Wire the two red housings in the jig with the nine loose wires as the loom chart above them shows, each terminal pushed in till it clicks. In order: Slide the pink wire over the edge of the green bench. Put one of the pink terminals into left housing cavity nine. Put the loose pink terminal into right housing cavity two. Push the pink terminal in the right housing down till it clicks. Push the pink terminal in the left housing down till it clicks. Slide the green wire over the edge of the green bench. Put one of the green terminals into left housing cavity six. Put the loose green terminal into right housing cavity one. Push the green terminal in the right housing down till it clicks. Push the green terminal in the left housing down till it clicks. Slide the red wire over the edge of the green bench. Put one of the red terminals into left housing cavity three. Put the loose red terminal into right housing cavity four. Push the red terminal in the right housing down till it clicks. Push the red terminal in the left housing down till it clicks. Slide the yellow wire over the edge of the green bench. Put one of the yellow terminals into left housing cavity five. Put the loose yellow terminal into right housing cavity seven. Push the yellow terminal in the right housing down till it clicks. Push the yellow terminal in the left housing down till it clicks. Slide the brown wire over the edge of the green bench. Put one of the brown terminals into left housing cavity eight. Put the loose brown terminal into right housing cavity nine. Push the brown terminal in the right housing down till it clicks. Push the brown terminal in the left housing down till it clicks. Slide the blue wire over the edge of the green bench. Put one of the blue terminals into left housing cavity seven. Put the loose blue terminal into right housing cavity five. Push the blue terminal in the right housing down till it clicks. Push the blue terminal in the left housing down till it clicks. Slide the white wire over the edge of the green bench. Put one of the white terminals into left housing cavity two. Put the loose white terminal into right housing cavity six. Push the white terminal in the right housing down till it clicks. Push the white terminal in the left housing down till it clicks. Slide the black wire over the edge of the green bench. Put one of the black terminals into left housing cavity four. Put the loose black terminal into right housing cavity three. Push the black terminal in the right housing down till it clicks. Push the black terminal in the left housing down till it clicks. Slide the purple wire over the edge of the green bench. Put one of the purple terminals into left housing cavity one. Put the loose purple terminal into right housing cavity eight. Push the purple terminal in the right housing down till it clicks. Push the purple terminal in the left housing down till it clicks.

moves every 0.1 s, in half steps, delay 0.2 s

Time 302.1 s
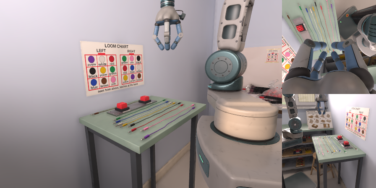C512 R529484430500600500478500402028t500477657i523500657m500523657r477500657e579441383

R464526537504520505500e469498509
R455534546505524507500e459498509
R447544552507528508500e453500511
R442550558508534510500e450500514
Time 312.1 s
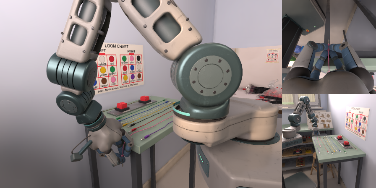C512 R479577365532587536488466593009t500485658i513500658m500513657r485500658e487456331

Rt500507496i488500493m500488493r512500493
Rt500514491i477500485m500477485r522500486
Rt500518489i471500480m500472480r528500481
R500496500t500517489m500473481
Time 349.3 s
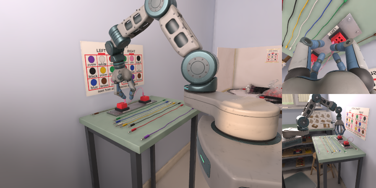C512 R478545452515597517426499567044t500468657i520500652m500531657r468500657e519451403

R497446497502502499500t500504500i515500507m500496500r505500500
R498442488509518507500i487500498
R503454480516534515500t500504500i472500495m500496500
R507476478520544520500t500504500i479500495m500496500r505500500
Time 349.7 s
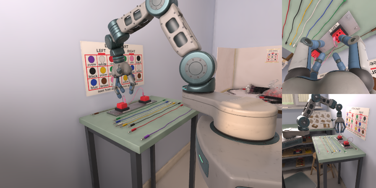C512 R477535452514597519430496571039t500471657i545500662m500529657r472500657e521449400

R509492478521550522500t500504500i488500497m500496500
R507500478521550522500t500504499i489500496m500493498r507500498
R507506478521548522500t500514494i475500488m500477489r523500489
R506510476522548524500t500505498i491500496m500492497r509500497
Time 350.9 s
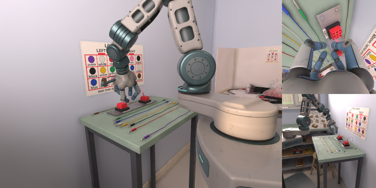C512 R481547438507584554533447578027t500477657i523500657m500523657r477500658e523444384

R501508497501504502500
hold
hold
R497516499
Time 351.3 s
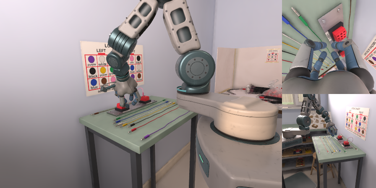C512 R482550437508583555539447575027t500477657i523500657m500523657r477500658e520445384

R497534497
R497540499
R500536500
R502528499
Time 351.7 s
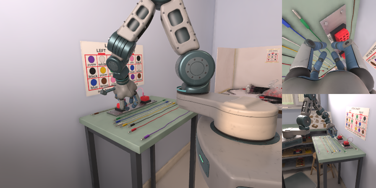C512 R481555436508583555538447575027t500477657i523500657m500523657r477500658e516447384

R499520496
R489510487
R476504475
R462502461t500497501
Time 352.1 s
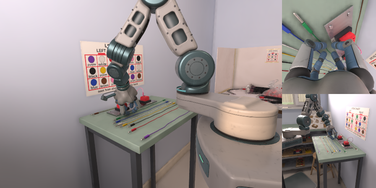C512 R481560435508583555539447575026t500479657i523500657m500523657r477500658e512448384

R456502450
R453500447t500496501
R455500448t500495502
R457502452
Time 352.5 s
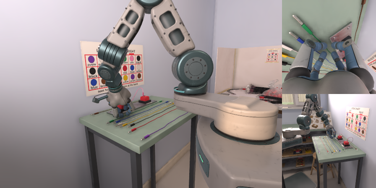C512 R472560426508583555538447575026t500479657i523500657m500523657r477500658e506450378

R457502452t500495502
R457502452
R457502452
R455502453t500494502
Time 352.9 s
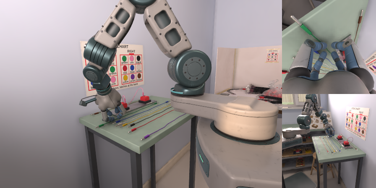C512 R463560416508583555538447575026t500478657i523500657m500523657r477500658e500451372

R457502454
R467502463t500493502
R475500473
R482494481t500493503
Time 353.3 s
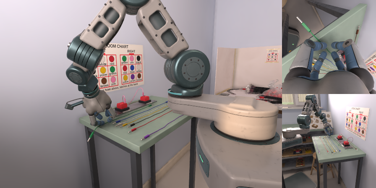C512 R454560406508583555539447575026t500478657i523500657m500523657r477500658e494454366

R483486483499498498500
R478488476495490487500
R469494469488480474500t500499500
R466506466482474464500t500504498
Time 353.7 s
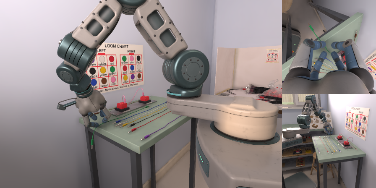C512 R450557402509584554534447577033t500472660i523500657m500523657r477500658e492454363

R468512465481472460500t500505498
R468516465480470458500
R470516466481472460500
R475512473484478468500
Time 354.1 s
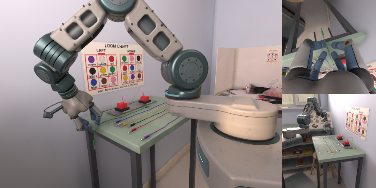C512 R443559394524586545502453588029t500476658i523500657m500523657r477500658e482462359

R484508480488484479500
R492504490494490489500
hold
hold
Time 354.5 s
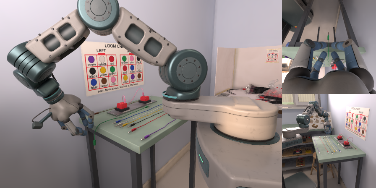C512 R440561389533585541483463591028t500476658i523500657m500523657r477500658e474470355

hold
hold
hold
hold
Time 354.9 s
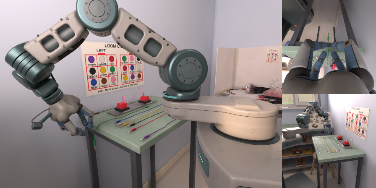C512 R440561389533585541483463591028t500476658i523500657m500523657r477500658e474470355

R503518503498500501500
R506538504
R508556510497500503500
R511564513494502507500
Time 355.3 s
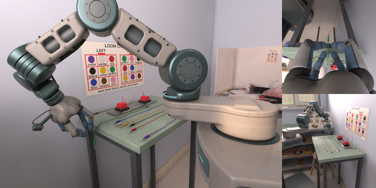C512 R441567390533585541483463591028t500476658i523500657m500523657r477500658e473471356

R517552517
R520530520t500505500i495500500m500496500r505500500e512502527
R517514517
R513506517498500501500t500505500i495500500m500496500r505500500
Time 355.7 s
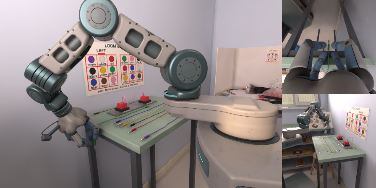C512 R444576393531587538485465592024t500479658i522500658m500522657r478500658e474472362

R505504507t500505500i495500500m500496500r506500500
Rt500505500i495500500m500496500r506500500
Rt500505500i495500500m500496500r506500500
R501498502t500506500i495500500m500496500r506500500
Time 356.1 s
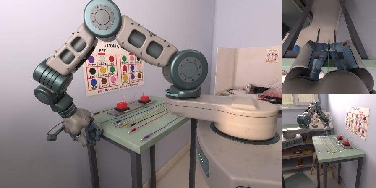C512 R445577395531587538485466593014t500485658i516500658m500517657r485500658e475472364

Rt500505500i495500500m500496501r506500500
Rt500506500i495500500m500496501r506500500
Rt500507499i499500499m500495500r507500499
Rt500507499m500494499r508500498
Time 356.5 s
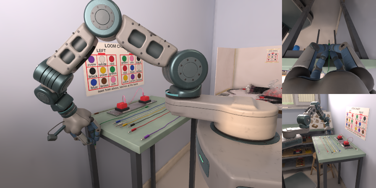C512 R445577395531587538485466593006t500489659i512500659m500514658r489500659e475472364

Rt500505498i499500499m500493499r510500498
Rt500503498m500492499
Rm500491498
Rm500490497
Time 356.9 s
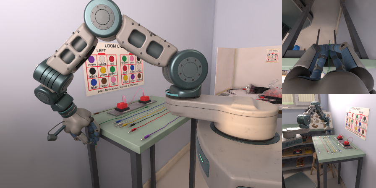C512 R445577395531587538485466593004t500489660i513500658m500512660r489500661e475472364

Rt500510495i491500495m500487493r516500491
Rt500517490i480500488m500476485r527500483
Rt500524486i471500481m500467476r537500474
R499496498500498500500t500519489i478500486m500472482r531500480
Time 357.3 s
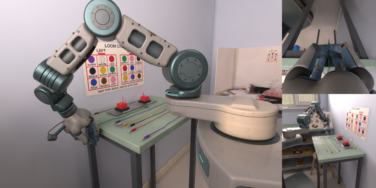C512 R445577395531587538485466593002t500490659i511500657m500511660r490500661e475472364

R499480496500490500500t500514492i485500491m500479487r525500485
R498458494500482500500t500510495i491500495m500485491r519500490
R498434494503474501500t500508496i494500497m500487493r516500492
R497418492503466501500
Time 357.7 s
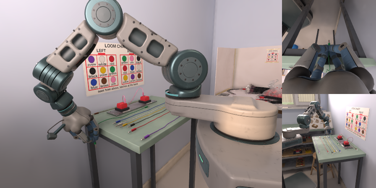C512 R445571394527587540476465591002t500491659i511500657m500511660r490500661e477469363

R498410488502462499500
R500406487504458499500
R503400486504454500500
R510394486504448500500
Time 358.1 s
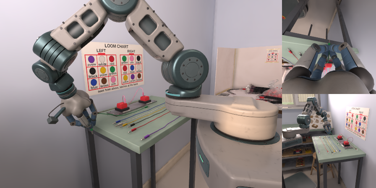C512 R444554392515587547454464581002t500490659i511500657m500511660r490500661e489456360

R512394487504446500500
R513396484504446499500
R513400484504446499500
R512402487504444500500
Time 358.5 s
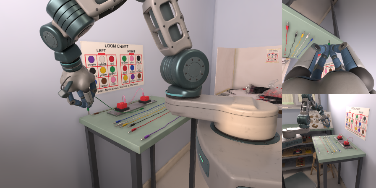C512 R446531389494586551426461556002t500490659i511500657m500511660r490500661e509445361

R512402487504444500500
R512402487504444500500
R510402486504444500500
R510402488504446499500
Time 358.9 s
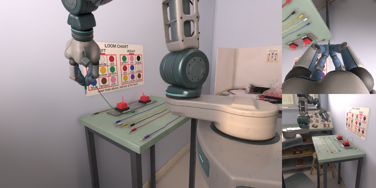C512 R448506386469584545410459514002t500490659i511500657m500511660r490500661e530441368

R511402490504446499500
R512400487504444500500e544506533
R513398489504444500500
R514406493504444500500
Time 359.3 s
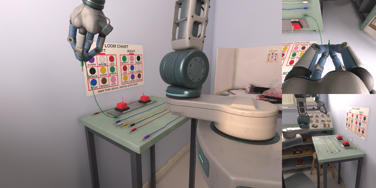C512 R451485382453583530412459475002t500490659i511500657m500511660r490500661e542442375

R522446509503446497500
R534494528502450495500i492500496
R543538546502460493500
R548568548501470491500
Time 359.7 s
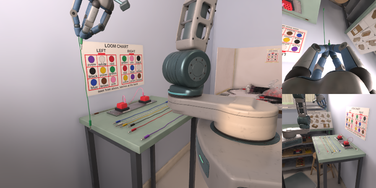C512 R454475384446583515425461446001t500491659i511500657m500511660r490500661e553443381

R547584547500474489500
R548588548498474490500
R549588552497472491500
R549588552497472491500
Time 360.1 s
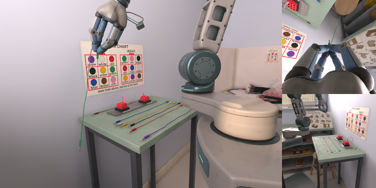C512 R464491395450586506436467431001t500491658i511500657m500511660r490500661e568443384

R543584559498474490500
R538578569498474490500
R532568580498476490500
R523556590501476491500
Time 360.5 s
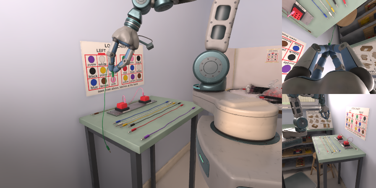C512 R474509407456590495449471419001t500492658i511500657m500511660r490500661e568441385

R513540598501478491500
R505528605501480491500
R500518609502482493500
R495514606500484496500
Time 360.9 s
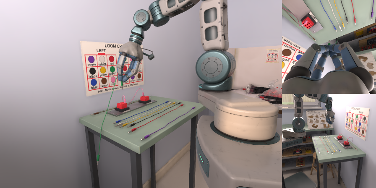C512 R478518428464593489461474411001t500492658i511500657m500511660r491500661e557442397

R489518598500486496500
R486526584500490496500e459538573
R483526553501494497500
R486522526
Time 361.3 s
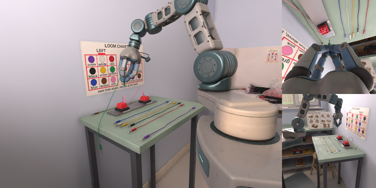C512 R476523449469594485471475408001t500492658i511500657m500511660r491500661e546449414

R490512508
hold
R499500498
hold
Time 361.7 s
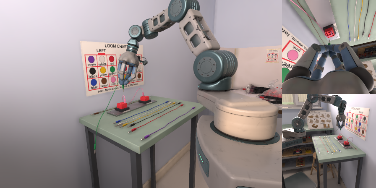C512 R474526452469594485471476407001t500492658i511500657m500511660r491500661e543451417

hold
hold
hold
hold
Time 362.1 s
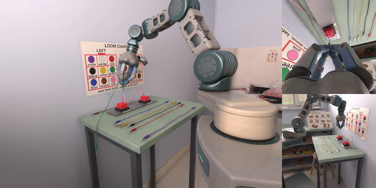C512 R474526452469594485471476407001t500492658i511500657m500511660r491500661e544451417

hold
hold
R496516506493500498500
R491532510487500499500
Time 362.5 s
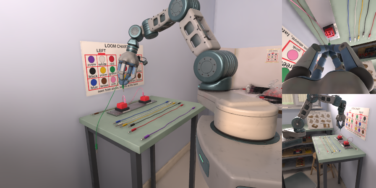C512 R474526452469594485471476407001t500492658i511500657m500511660r491500661e544451417

R490546508
R498548501497500499500
R503542497
R502538499
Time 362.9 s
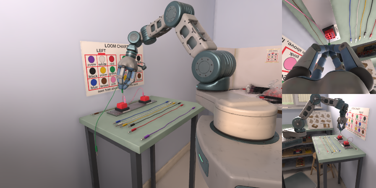C512 R473535453471593479471470409001t500492658i511500657m500511660r491500661e540455422

R502530499
R501520497
R501516497
R500514500
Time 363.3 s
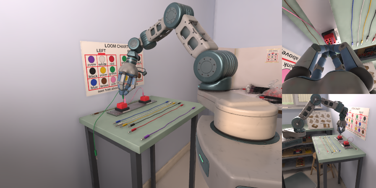C512 R473541453471593479471471409001t500492658i511500657m500511660r491500661e540456422

R502508499
hold
R501502497
hold
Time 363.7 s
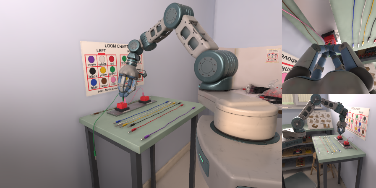C512 R473543453470593480471471409001t500492658i511500657m500511660r491500661e540456423

hold
hold
hold
hold
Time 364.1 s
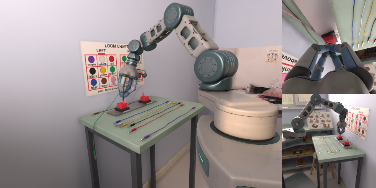C512 R473543453470593480471471409001t500492658i511500657m500511660r491500661e540456422

hold
hold
hold
hold
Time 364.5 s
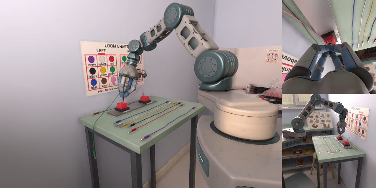C512 R473543453470593480471471409001t500492658i511500657m500511660r491500661e540456422

R501504497
R503510497
R503514497
R503514497i493500497m500487493
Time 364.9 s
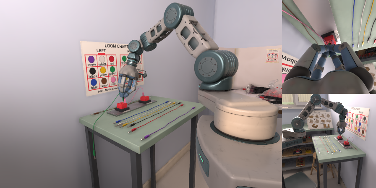C512 R473544453470593480471471409001t500492658i510500657m500511660r491500661e540456422

R500510496t500502498i498500499m500493495r509500494
Rt500493499i507500500m500504497r496500496
R500502496t500486499i513500501m500511498r487500497
R500498496i514500502m500512498r486500497
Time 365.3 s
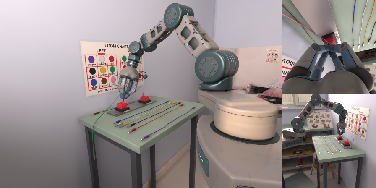C512 R474545453470593480471471409004t500489658i510500656m500513659r489500660e540457423

Ri517500504r489500499
R499498496t500497500i515500504m500504500r495500500
Ri514500504r499500500
Ri513500504
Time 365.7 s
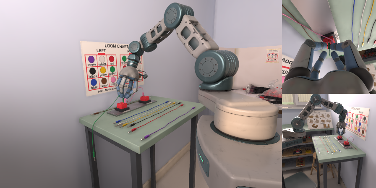C512 R474544452471593479471471409028t500477658i522500656m500524657r476500658e540456422

Ri505500502
Ri496500499
Ri494500499
Ri494500499
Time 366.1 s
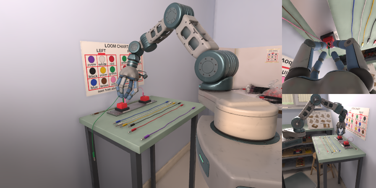C512 R474545452471593479471471409028t500477657i530500659m500524658r476500658e540456422

hold
hold
hold
hold
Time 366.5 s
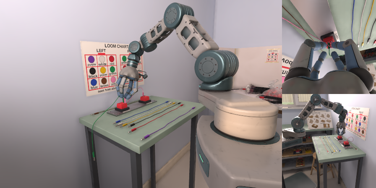C512 R474544452470593479471471409028t500477657i524500658m500524658r476500658e540456422

hold
hold
hold
hold
